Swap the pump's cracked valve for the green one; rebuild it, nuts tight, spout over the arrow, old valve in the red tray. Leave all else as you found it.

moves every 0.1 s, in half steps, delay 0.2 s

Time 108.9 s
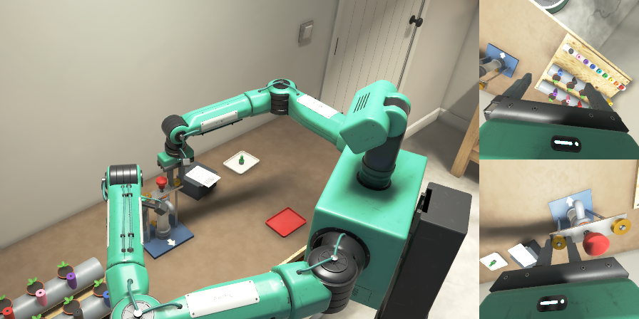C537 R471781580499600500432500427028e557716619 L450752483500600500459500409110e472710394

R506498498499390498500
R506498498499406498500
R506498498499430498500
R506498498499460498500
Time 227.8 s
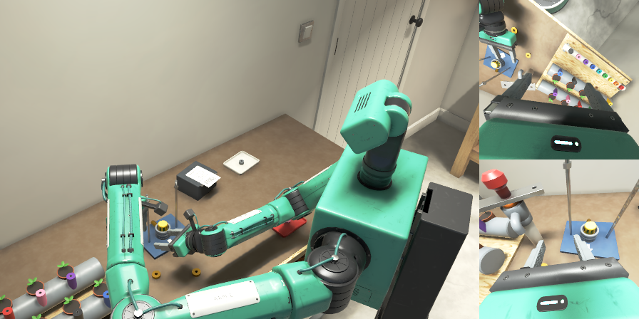C537 R461808540420541543548500588060e576795576 L450752483500600500459501409110e472710394

R466484453510480526500
R478488468507486519500
R487492479504490511500
hold
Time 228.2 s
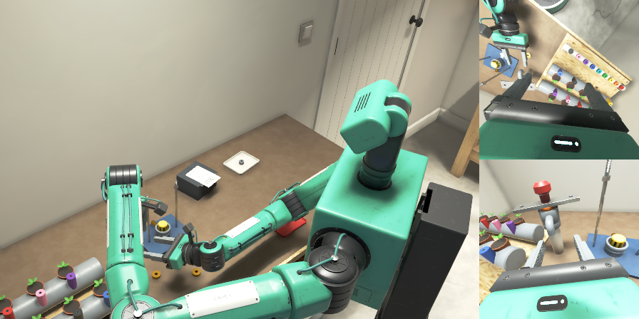C537 R453805530409522534535500594060e573794574 L450752483500600500459501409110e472710394

R501498497
hold
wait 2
R488512507
R470528512
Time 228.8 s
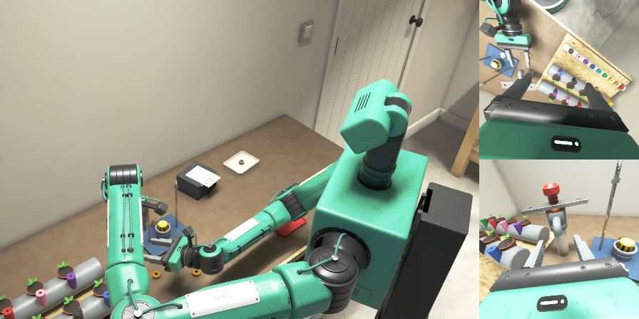C537 R453805529408520533533500594060e572793574 L450752483500600500459501409110e472710394

R451546518498502501500
R442556521
R444548521
R448532521
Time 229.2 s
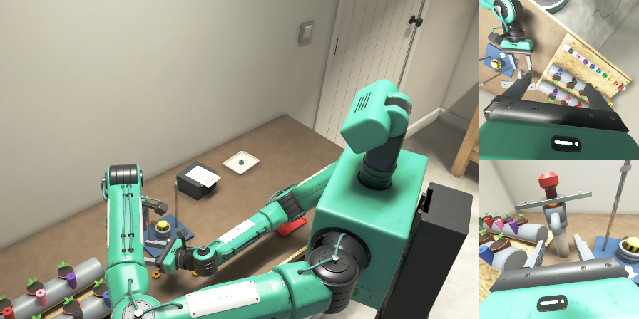C537 R445812532408520534534500594060e568792570 L450752483500600500459500409110e472710394

R452518519
R455512518
R464508517
R474506510
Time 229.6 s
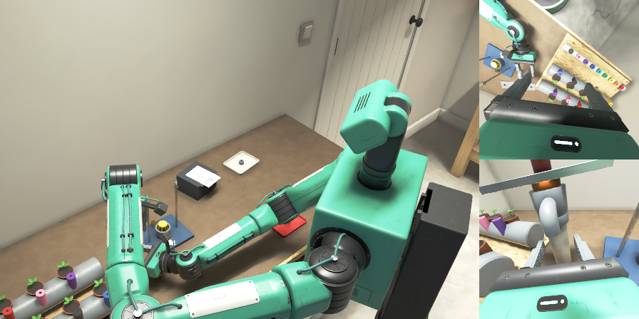C537 R433819536408520534535501594060e561789565 L450752483500600500459500409110e472710394

R486500508
hold
hold
R504498500500500500460
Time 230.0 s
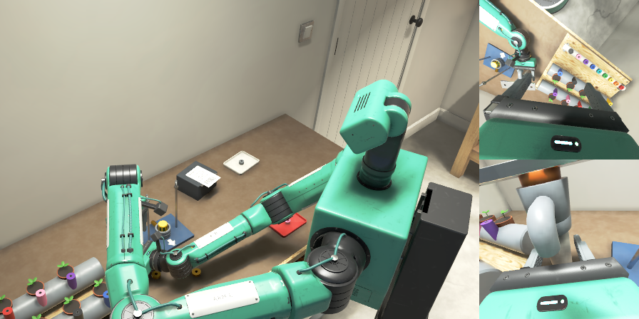C537 R428820538408520534534501594060e558787564 L450752483500600500459501409110e472710394

R504498500500500500460
R502498499500500500460
R502498499500500500490
R502498499500500500490
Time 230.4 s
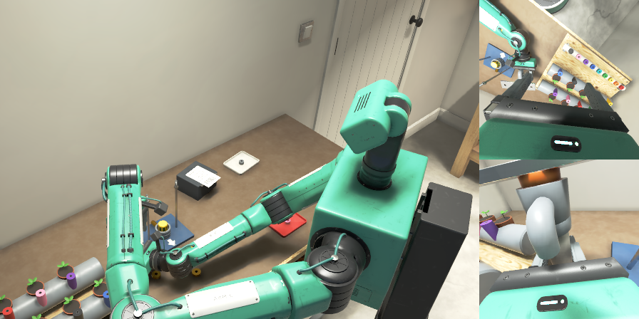C537 R428820538408521534535501594039e558787564 L450752483500600500459501409110e472710394

R503498501501500502490
hold
R503498501500500500500
hold
hold
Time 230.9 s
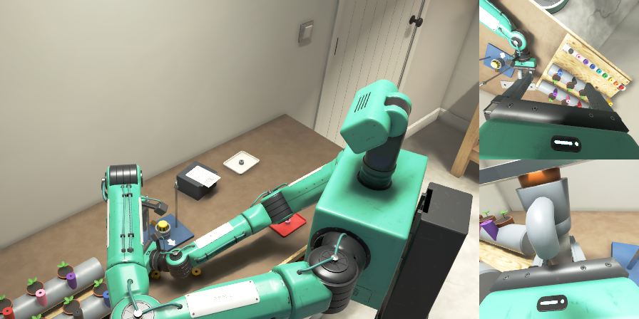C537 R428820538408521534534501594039e558787564 L450752483500600500459501409110e472710394

hold
R502476499
R504454500
R517436506501506502500
R538434515501512502500
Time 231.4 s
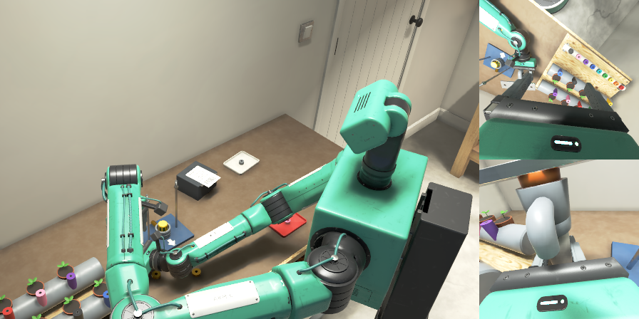C537 R428818537408520534534500594039e558787565 L450752483500600500459501409110e472710394

R565434523500520500500
R586436530500528500500
R593442542500532500500
R590448557501532502500
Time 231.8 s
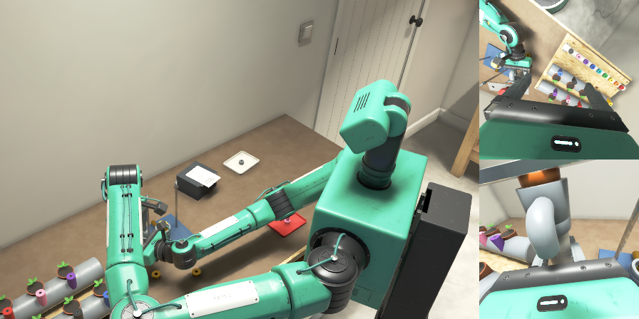C537 R438805541412521543544500590039e565790570 L450752483500600500459501409110e472710394

R578460576501532502500
R566472590500534500500
R549484595500532500500
R530490589500528500500
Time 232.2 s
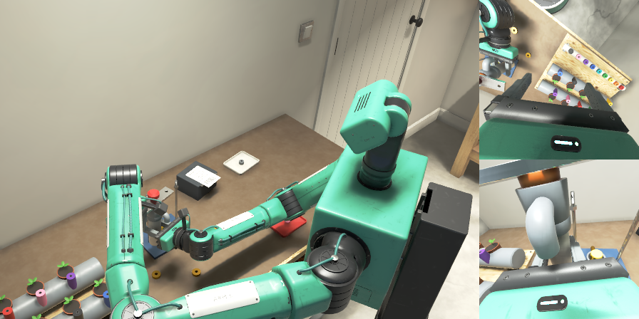C537 R455796554424521561563501578039e573793576 L450752483500600500459501409110e472710394

R506496579500518500500
R488500565
R481500549
R482500531501500502500
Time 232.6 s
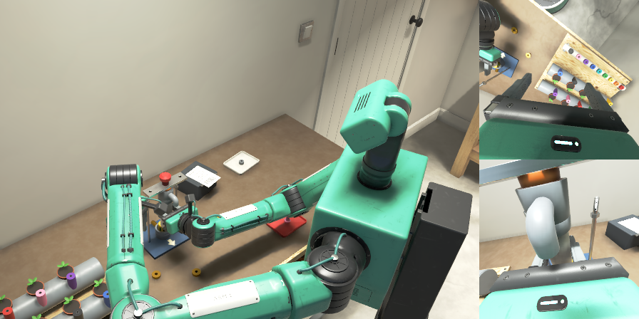C537 R459795571435521573575501566039e575792580 L450752483500600500459501409110e472710394

R491498515
hold
R503496501
hold
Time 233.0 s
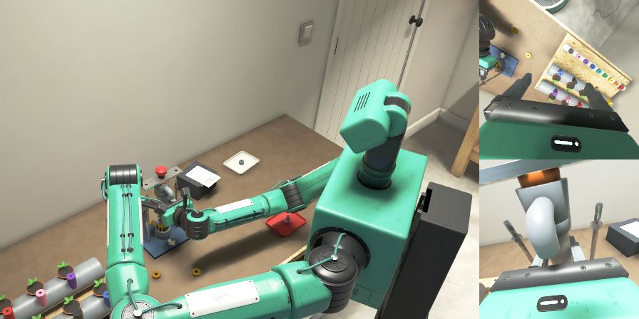C537 R456796577435521573575501566039e574791581 L450752483500600500459500409110e472710394

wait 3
R504498500
R504504500
R503508501
R503508501
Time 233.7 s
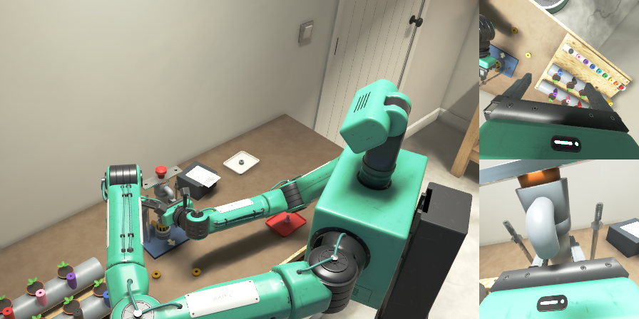C537 R456796577435521573575501566039e574791581 L450752483500600500459501409110e472710394

R504506500
R504508500500502500500
R503508501
R503508501
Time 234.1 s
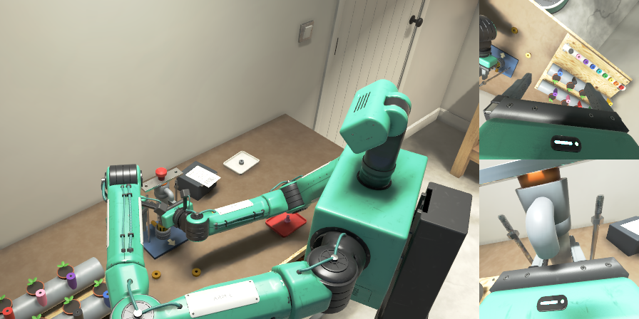C537 R456799577435521573575501566039e574792581 L450752483500600500459501409110e472710394

R504508500
R504508500
R503506501
R503506501
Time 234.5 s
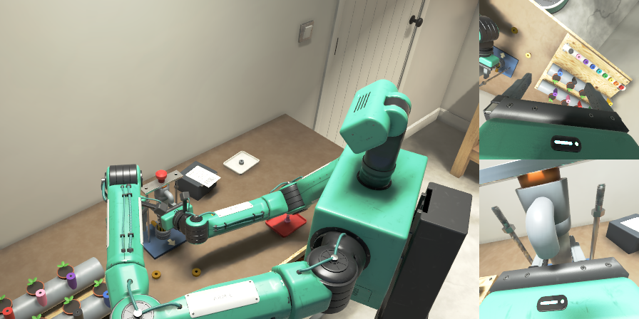C537 R456801577436521574576501566039e575792580 L450752483500600500459501409110e472710394

R503508501
R502508499
R502508499
R504508500
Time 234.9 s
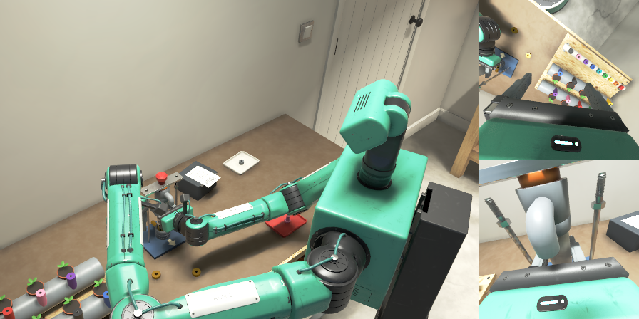C537 R456804578436521574576501566039e575792579 L450752483500600500459501409110e472710394

R504508500
R503508501
R503508501
R503508501
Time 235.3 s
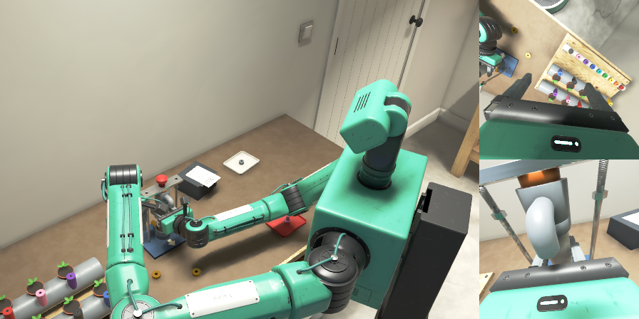C537 R456806577436521574575501566039e575793579 L450752483500600500459500409110e472710394

R504508499
R504508499
R504508500
R503508501
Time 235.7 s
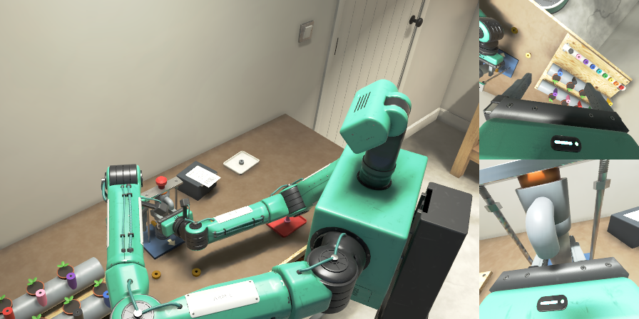C537 R456809577436521574576501566039e575793578 L450752483500600500459501409110e472710394

R503508501
R502508499
R503508501
R503510501
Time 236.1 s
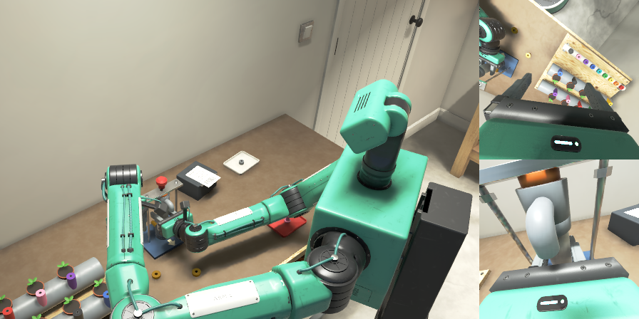C537 R456811577436521574576501566039e575793578 L450752483500600500459501409110e472710394

R504506500
hold
hold
R503498501
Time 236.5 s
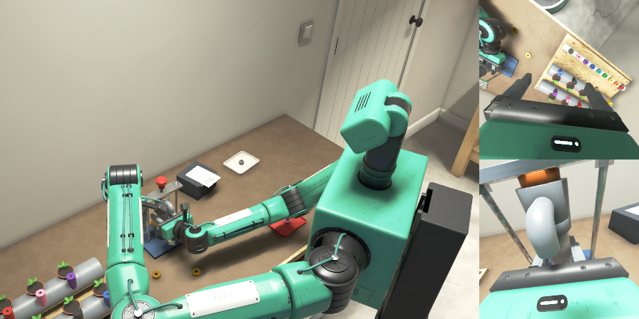C537 R456812577436520574575501566039e575794577 L451752483500600500459501409110e472710394

hold
hold
hold
hold
R503496501
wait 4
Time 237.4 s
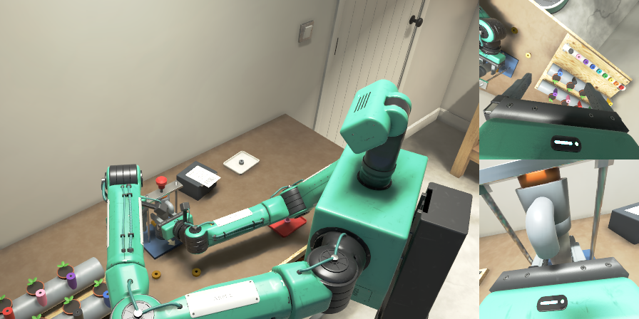C537 R456812578436521574576501566039e575794578 L450752483500600500459501409110e472710394

hold
hold
hold
R503498501500500500521
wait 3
R510498492
R524498475
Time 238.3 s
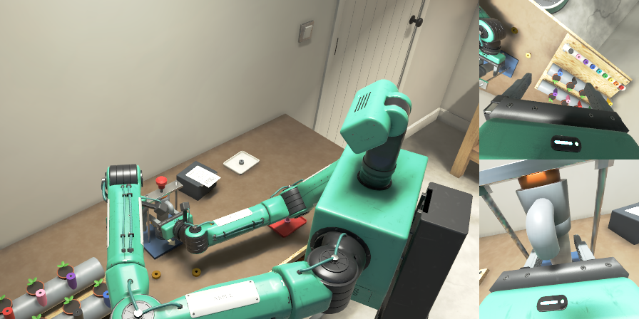C537 R456812578436521574576501566060e575794578 L450752483500600500459501409110e472710394

R536494460500500500484
R541490451497500499500
R531492449490500491500
R515502451479500480500
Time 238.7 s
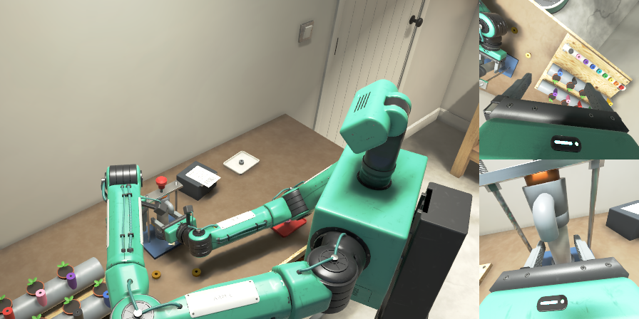C537 R461811572436521574576501566047e579796576 L450752483500600500459501409110e472710394

R502510456470500473500
R497514456466500470500
R495512457466500470500
R497512454466500470500
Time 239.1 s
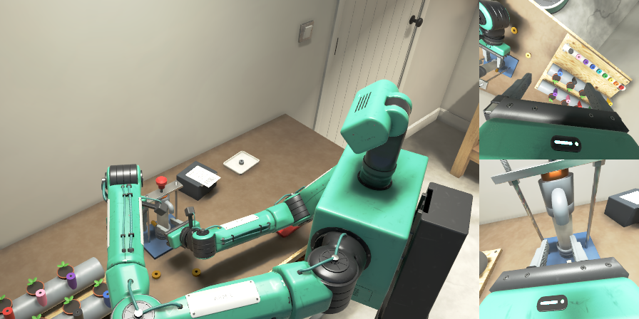C537 R463813560441546567575500566044e576797569 L450752483500600500459501409110e472710394

R497512454466500470500
R496510452466500470500
R497508454466500470500
R500510452466500470500
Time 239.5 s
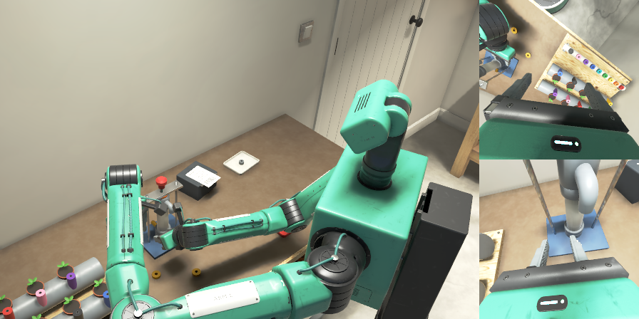C537 R462816550454572552575500566044e569796561 L450752483500600500459500409110e472710394

R500508452466500470500
R499506451466500469500
R499506451466500470500
R499506451466500470500
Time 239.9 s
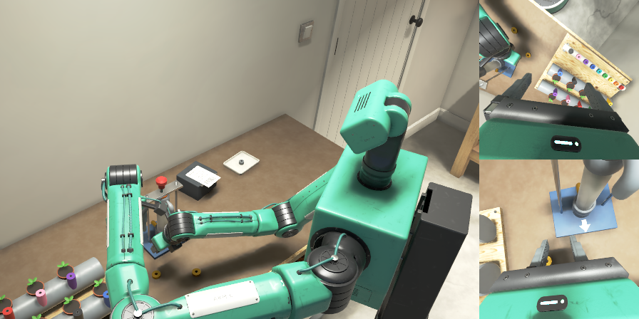C537 R461818540473591531575500566044e561792552 L450752483500600500459500409110e472710394

R499504455467500472500
R501504459470500473500
R501502465477500479500e465470488
R501500476483500485500e473474502
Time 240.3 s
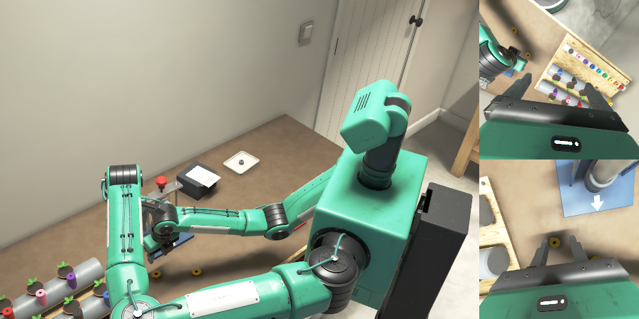C537 R460819531490599511575500566044e553787545 L450752483500600500459500409110e472710394

R502498488490500491500e483482505
R502498495e490490502
R504498499
hold
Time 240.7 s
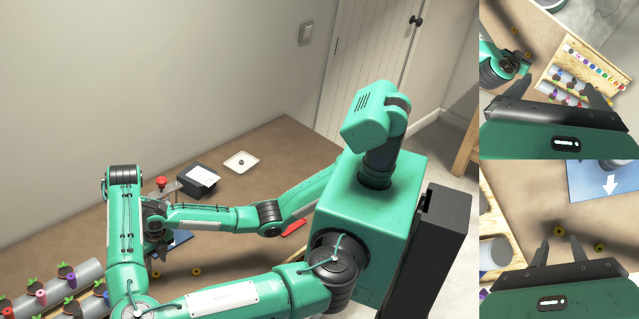C537 R460820526500600500575500566044e550783546 L450752483500600500459500409110e472710394

hold
hold
R501518504500514500500e498498505
R500540506500526500500e500498511
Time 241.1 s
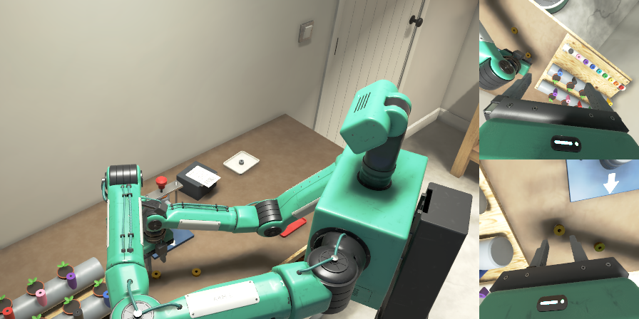C537 R460820526500600500575500566044e550784546 L450752483500600500459501409110e472710394

R501552508500526500500
R500554506501516502500
R501544504501508502500
R503530501
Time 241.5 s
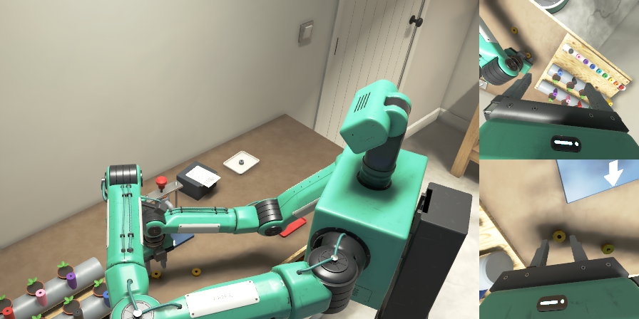C537 R460832527500600500585500553044e551784546 L450752483500600500459500409110e472710394

R503512501
hold
hold
R503498501500500500460
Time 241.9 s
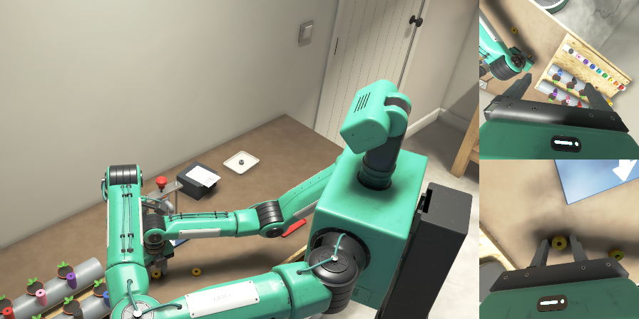C537 R460834527500600500585500553044e551785546 L450752483500600500459501409110e472710394

R503498501500500500460
R503498501500500500462
hold
hold
hold
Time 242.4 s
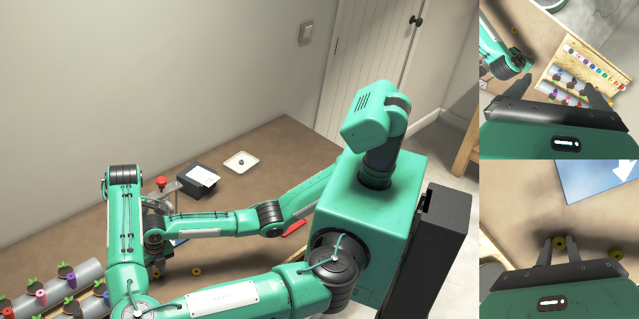C537 R460834527500600500585500553028e551785546 L450752483500600500459501409110e472710394

R503474501
R501446502498496501500
R499416507498488501500
R501398513500478500500
R500388515500472500500
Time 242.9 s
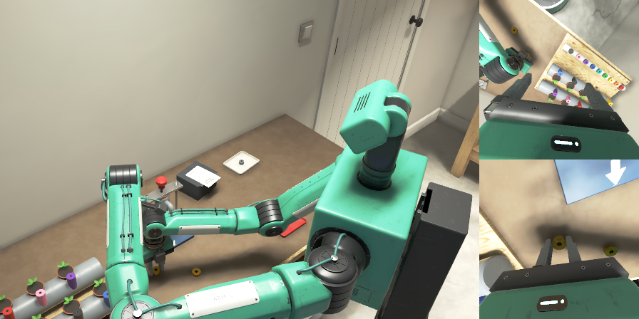C537 R459822528500600500582500558028e550784548 L450752483500600500459501409110e472710394

R498386516499472498500e463454543
R497390525499472498500e461446552
R495392536500470500500e462436567
R492400551500468500500e465424583
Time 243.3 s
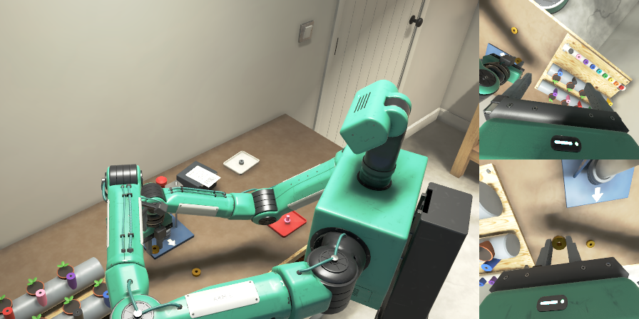C537 R459801531500600500570500572028e544776557 L450752483500600500459501409110e472710394

R489408565499468498500e466410593
R487420581499470498500e476406596
R484432588499472498500e487404591
R485442586498474501500e494410580
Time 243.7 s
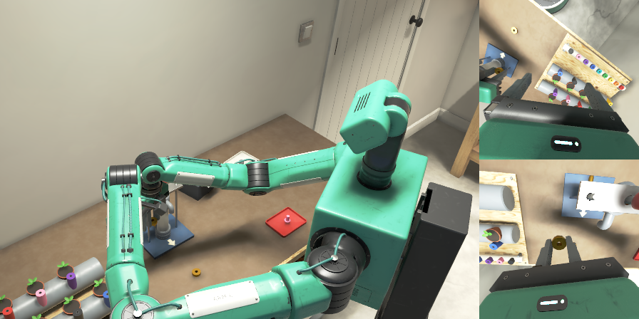C537 R456782544500600500551500586028e538759576 L450752483500600500459501409110e472710394

R488452576498478501500e498420564
R491466558500484500500e498434544
R495478536500490500500e498452527
R499488518e500478511
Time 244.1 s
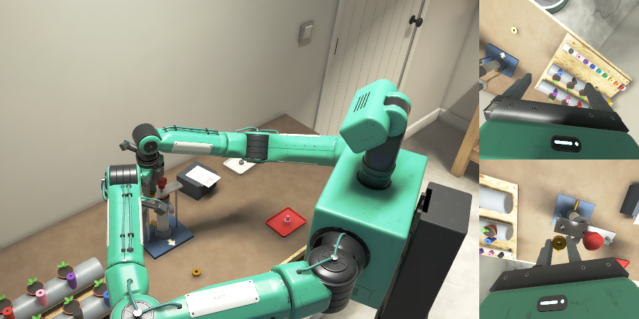C537 R453772559500600500536500593028e538742590 L450752483500600500459500409110e472710393

Re498492501
hold
hold
hold
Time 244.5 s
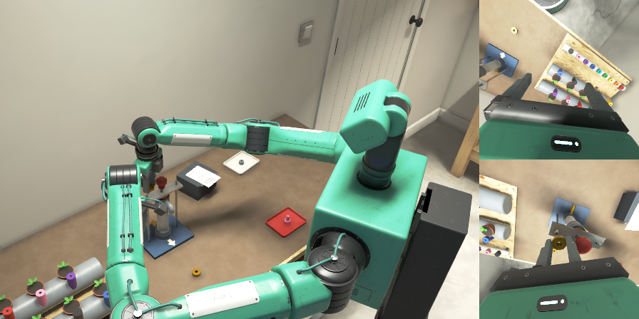C537 R452771561500600500535500594028e538739592 L450752483500600500459501409110e472710393

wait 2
R503500501
R500504500
R497506499
R497506499
R498506501499498503500
R498506501
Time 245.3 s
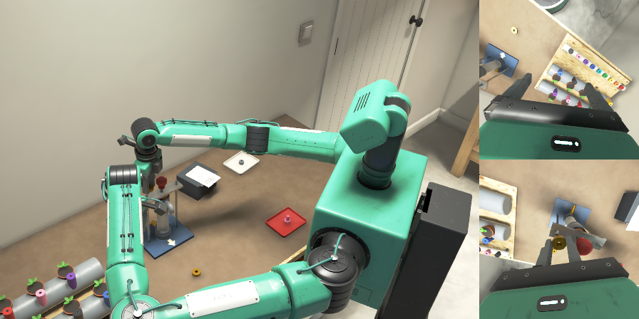C537 R451772561500600500535500594028e537739591 L450752483500600500459501409110e472710393

R498506501
R497508499
R500508500
R502508499
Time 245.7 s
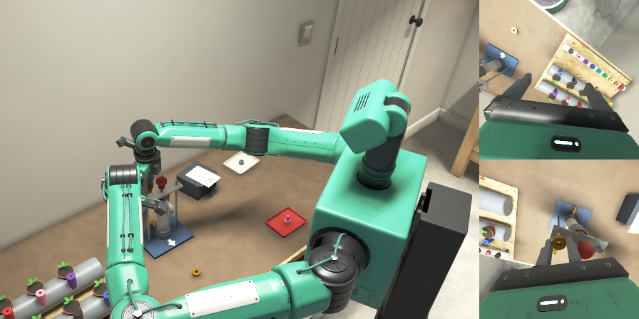C537 R450774561499600499534501594028e537740591 L450752483500600500459500409110e472710393

R504508500
R504508500
R503508501
R504496500
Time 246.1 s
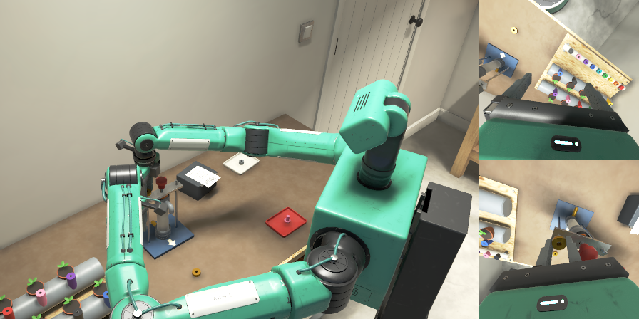C537 R450776561499600500534501594028e538741591 L450752483500600500459501409110e472710393

hold
hold
hold
R503498501
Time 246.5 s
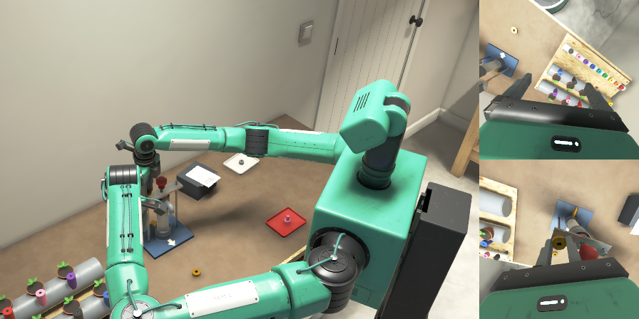C537 R450776561499600500534501594028e538741591 L450752483500600500459501409110e472710393

hold
hold
R503500501
R503504501
R503506501
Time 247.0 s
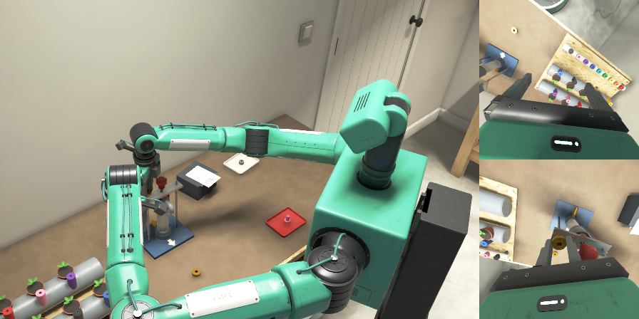C537 R450776561499600499534501594028e538741590 L450752483500600500459501409110e472710393

R504504500
R504504500
R503504501
R503506501
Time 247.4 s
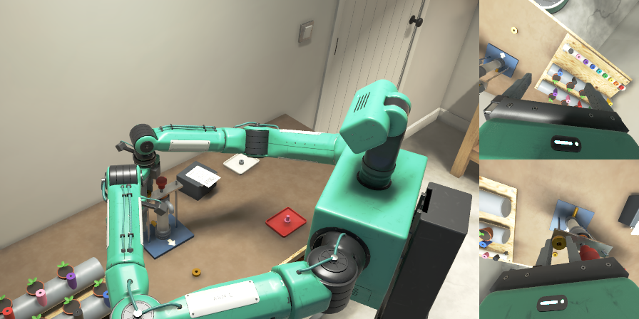C537 R450778561499600500534501594028e538742590 L450752483500600500459501409110e472710393

R504504500
R504504500
R504504500
R504506500
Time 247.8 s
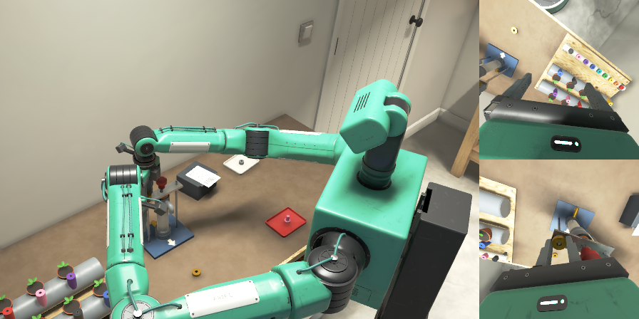C537 R450779561499600500534501594028e538742590 L450752483500600500459501409110e472710393

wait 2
R504504500
hold
R505504502
hold
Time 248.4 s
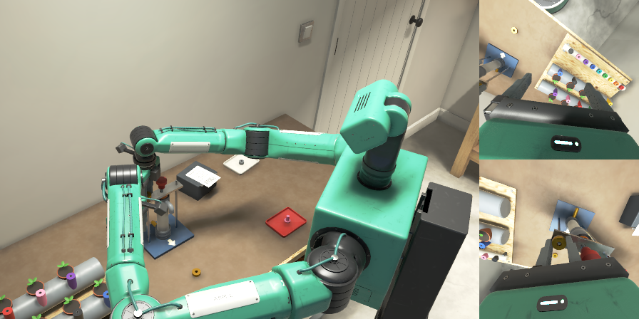C537 R450779561499600500534501594028e538742590 L450752483500600500459501409110e472710394

R506506500
R506504498
hold
R504506499
hold
R502504499
hold
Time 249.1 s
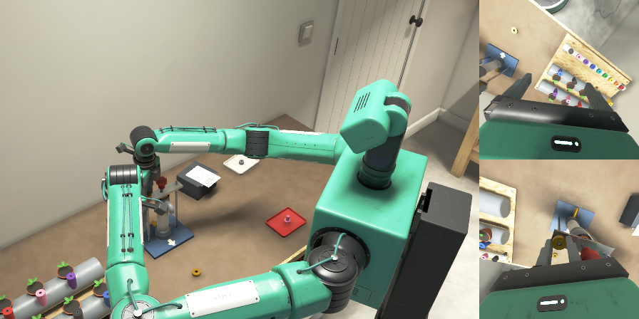C537 R450779561499600500534501594028e538742590 L451752483500600500459500409110e472710394

hold
R501504502
R501506504
R503504503
hold
R504506505
